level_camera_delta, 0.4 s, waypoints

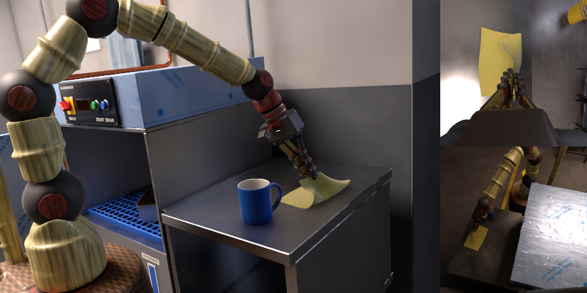R 204 323 935, 43 90 -3, 69 -34 -64, 1. Camera 1298, -3 23 97, 99 12 0

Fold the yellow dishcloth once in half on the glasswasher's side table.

R465523532483500481499
